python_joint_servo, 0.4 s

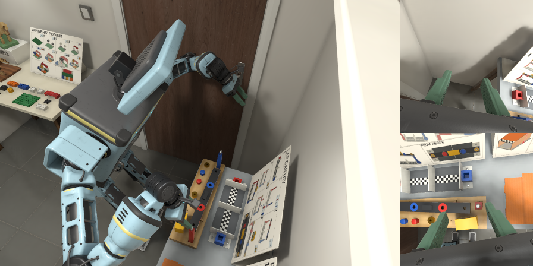R joints 87 56 -44 133 -107 98 56, 451 -232 207, 39 16 -91, 17 -98 -10, 65. L joints 58 74 -10 133 -119 81 46, 496 376 273, 74 -1 -67, 1 -100 3, 52. Torso joints 397. Base. Camera 581 -594 1030, -20 66 -73, 94 33 4
right.servo_j([1.520, 0.983, -0.777, 2.326, -1.873, 1.707, 0.984])
right.gripper.move(0.065)
left.servo_j([1.020, 1.300, -0.182, 2.318, -2.083, 1.406, 0.806])
left.gripper.move(0.052)
torso.move(0.397)
base.move(0.000, 0.000, 0.000)

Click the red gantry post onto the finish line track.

right.servo_j([1.505, 0.932, -0.876, 2.302, -2.065, 1.788, 1.111])
left.servo_j([1.374, 0.997, -0.527, 2.105, -2.101, 1.819, 0.716])
